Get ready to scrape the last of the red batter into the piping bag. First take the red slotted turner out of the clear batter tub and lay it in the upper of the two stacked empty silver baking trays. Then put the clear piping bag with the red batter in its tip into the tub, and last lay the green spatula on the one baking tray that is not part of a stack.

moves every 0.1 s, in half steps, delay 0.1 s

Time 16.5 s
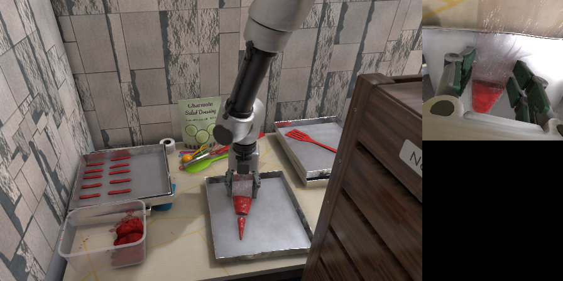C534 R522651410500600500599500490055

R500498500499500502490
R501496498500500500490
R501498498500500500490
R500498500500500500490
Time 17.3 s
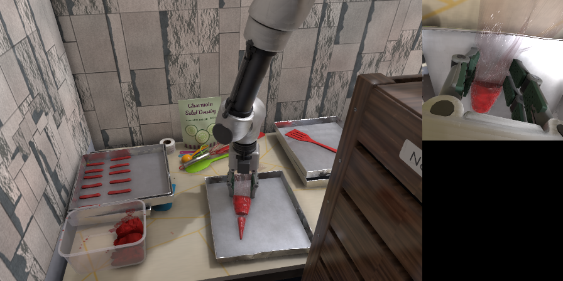C534 R522650410500600500599500490045

R503500499500500500490
R502500501500500500490
R500498500500500500490
R501500498500500500490
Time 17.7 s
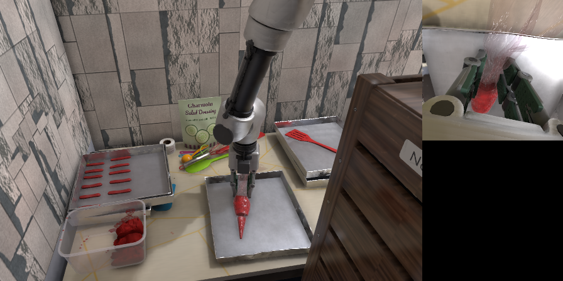C534 R522650410500600500599500490024

R501500498500500500490
R503498499500500500490
R503498499499500502490
R500500500499500502490
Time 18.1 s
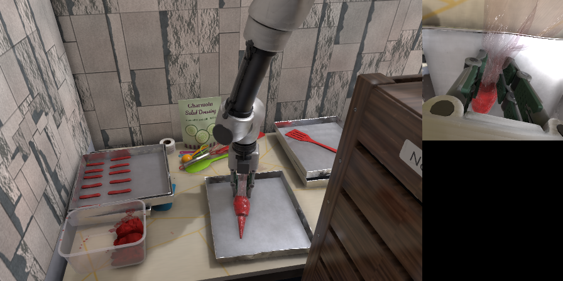C534 R522650410501600500599500490025

R500498500500500500493
R501498498500500500492
R501498498500500500492
R503498499500500500492
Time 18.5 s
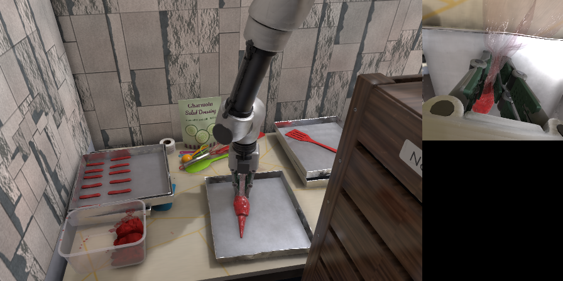C534 R522650410500600500599500490016

R503498499500500500495
hold
hold
hold
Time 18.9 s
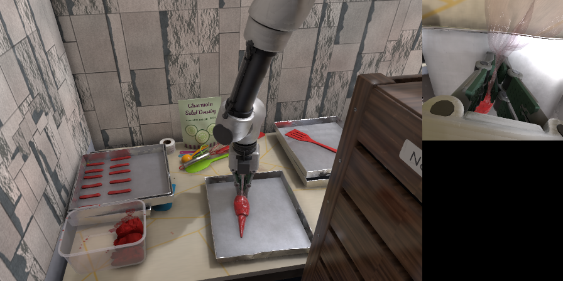C534 R522651410500600500599500490006

hold
hold
hold
hold
R500496500
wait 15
R500472500
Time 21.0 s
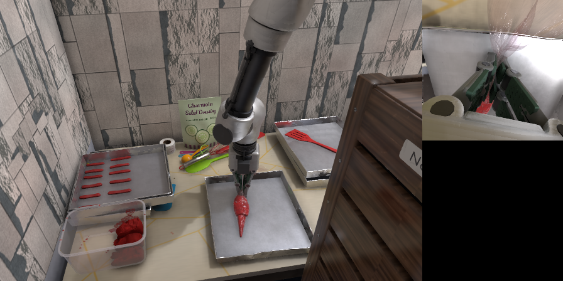C534 R522651410500600500599500490002

R500442500
R500418500
R501406498
R496400499
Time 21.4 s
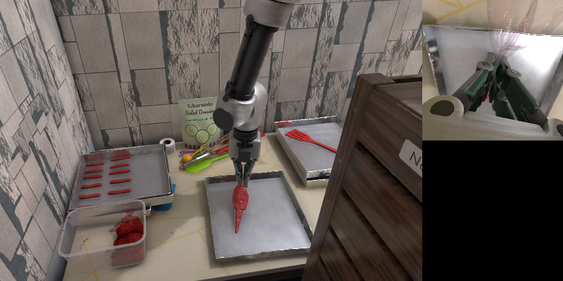C534 R522638410500600500599500490002

R494400498
R491402494
R488402491
R485402490
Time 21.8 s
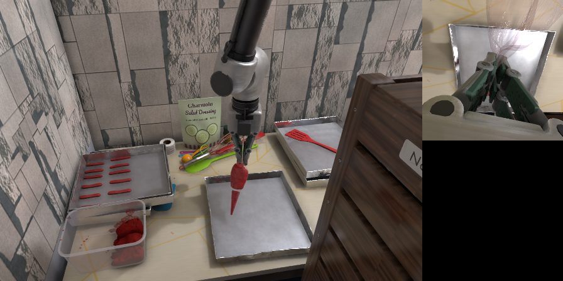C534 R520617409500600500599500490002

R485406490
R484422492
R488440493
R493466495
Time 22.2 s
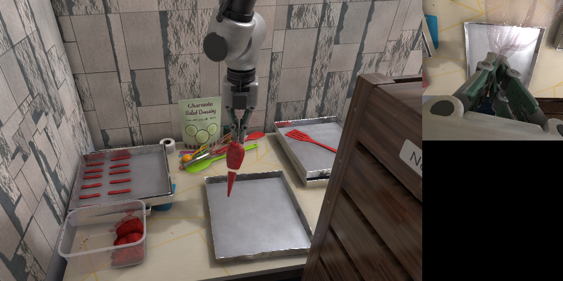C534 R517599407500600500599500490002

R499486497
hold
hold
hold
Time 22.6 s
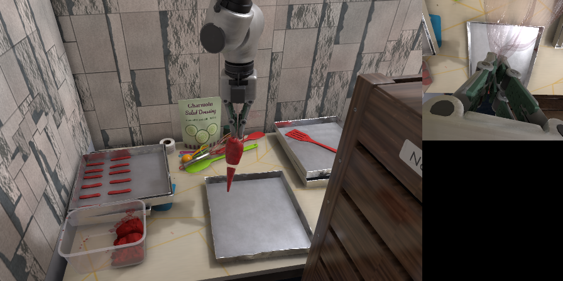C534 R516597407500600500599500490002

hold
hold
hold
hold
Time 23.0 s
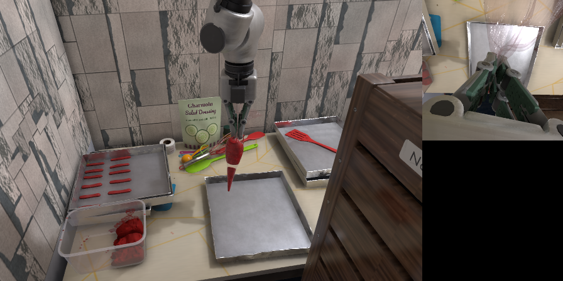C534 R516597407500600500599500490002

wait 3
R485494488501486503500
R468492477502470505500
R453490466504456506500
R443490458504446506500
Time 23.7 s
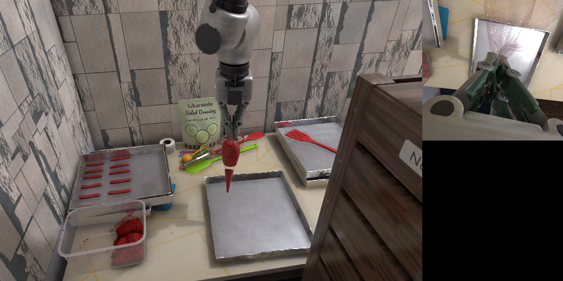C534 R513596404499600501600501501002

R438488456504442506500
R438488456506442507500
R438488456506444507500
R438488456507442505500
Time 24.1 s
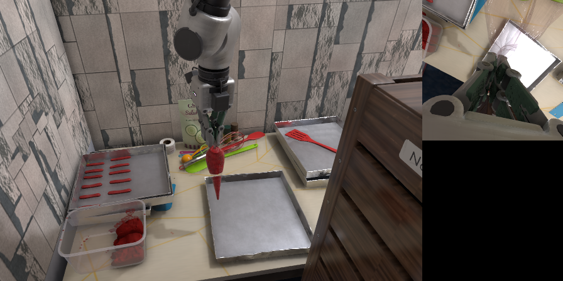C534 R498595394493600503588504547002

R438488456507442505500
R438488456506442507500
R438488456508444507500
R438488456509444506500
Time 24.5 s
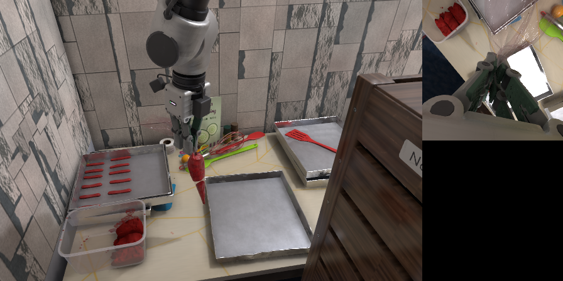C534 R484593384488599504560504580002

R438488456509442506500
R438490456509442506500
R439490454510444506500
R436490455510444506500
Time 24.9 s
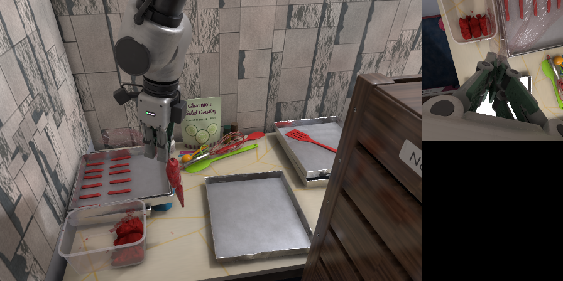C534 R470591375482598505521499598002

R423494456511448511500
R409502458511456515500
R403512462510470519500
R402522470506482522500
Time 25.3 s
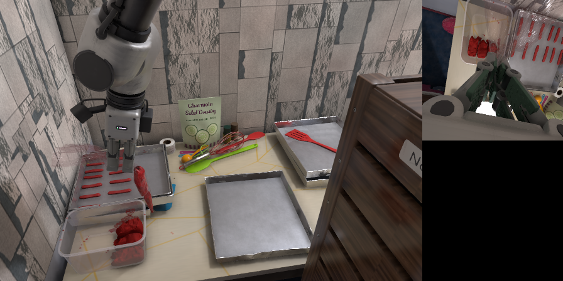C534 R452592365473596505485490598002

R406530478504492523500
R413538481502498522500
R437552486502502518500
R462566492499502513500
